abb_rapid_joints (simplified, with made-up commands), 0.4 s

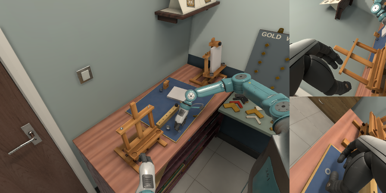R joints 65 73 -76 88 115 -49 -62, 474 -383 841, 0 0 -100, 50 86 0, 13, tips 17 27 107, 18 67 108, 6 43 74. L joints 58 20 -25 91 83 -60 -50, 598 42 1080, 42 -53 -73, -8 78 -62, 42, tips 15 -18 124, 24 -76 126, 6 -76 126. Torso joints 282. Base. Camera 479 342 1696, 22 -74 -64, -97 -24 -6
T_ROB_R: MoveAbsJ [65.4,73.4,-75.6,88.1,115.0,-49.4,-62.0], v10, fine, tool0;
T_ROB_R: g_MoveTo 13.4;
T_ROB_R: Set_thumb [17.4,26.8,106.8];
T_ROB_R: Set_index [17.7,67.0,108.0];
T_ROB_R: Set_middle [6.3,43.3,74.0];
T_ROB_L: MoveAbsJ [57.7,20.1,-24.6,90.8,83.0,-60.5,-50.4], v10, fine, tool0;
T_ROB_L: g_MoveTo 42.3;
T_ROB_L: Set_thumb [15.2,-18.4,124.4];
T_ROB_L: Set_index [23.6,-75.8,125.6];
T_ROB_L: Set_middle [6.0,-75.6,125.6];
Set_torso [281.6];
Set_base [0.0,0.0,0.0];

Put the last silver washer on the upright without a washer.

T_ROB_R: MoveAbsJ [65.6,73.1,-75.7,88.1,114.7,-49.5,-61.6], v10, fine, tool0;
T_ROB_R: g_MoveTo 13.8;
T_ROB_R: Set_thumb [17.1,26.5,107.6];
T_ROB_R: Set_index [17.7,67.0,107.9];
T_ROB_R: Set_middle [6.3,43.3,74.1];
T_ROB_L: Set_thumb [15.2,-18.0,124.4];
T_ROB_L: Set_index [23.5,-75.7,125.6];
T_ROB_L: Set_middle [5.8,-76.1,125.5];
Set_base [0.1,0.0,0.0];
